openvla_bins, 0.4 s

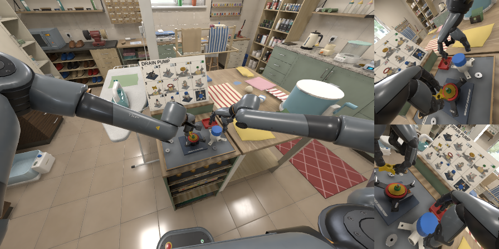R 172 3 686, -1 70 71, -54 -60 59, 76, tips 17 1 124, 28 93 125, 6 93 125, -13 40 67. L 9 35 621, 0 70 71, -35 67 -66, 18, tips 17 -28 123, 25 -63 124, 6 -63 124, -14 -43 57. Base. Head -6 46. Camera 618, 0 -70 -71

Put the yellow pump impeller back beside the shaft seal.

128 128 128 128 128 128 201 128 128 128 128 128 128 128 128 128 128 128 128 144 114 137 129 122 122 8 128 128 128 128 128 128 128 128 128 128 128 128 128 128 128 128 128
